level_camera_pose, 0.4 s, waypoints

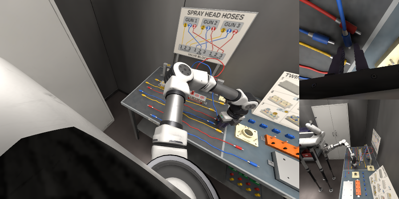R 451 576 294, -1 100 -5, 100 1 8, 21. Base. Camera 596, 0 75 67, 100 0 0
R613644323499600495600501508021 B500500500

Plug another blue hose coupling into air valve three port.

R612645330500600495600501508021
